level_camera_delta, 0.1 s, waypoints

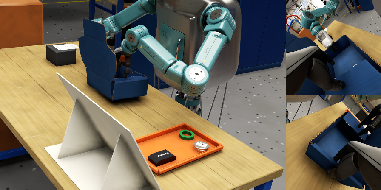R -110 724 1859, -5 99 9, 49 11 -86, 1, tips 14 33 124, 17 53 123, 6 46 65. L -34 646 1703, -2 100 2, 60 3 -80, 36, tips 15 -12 125, 15 -82 125, 6 -43 74. Base. Camera 765, 4 40 92, 100 -9 0

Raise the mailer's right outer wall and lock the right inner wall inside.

R502506500500500499499t502515496i501496498m500499499 L528494467509510505501t500500500i500501500m500500500 B500500500
